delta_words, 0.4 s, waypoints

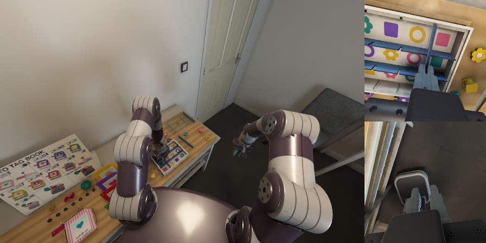R 332 690 361, 0 100 0, 98 0 -21, 20. L -132 809 386, -1 100 0, -75 -1 -66, 2. Base. Camera 1712, 0 74 67, 100 0 0

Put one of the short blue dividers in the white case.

R right 1 down 1 tipaway 0 L left 1 down 2 tipaway 1 tipright 1 close 2 B500500500
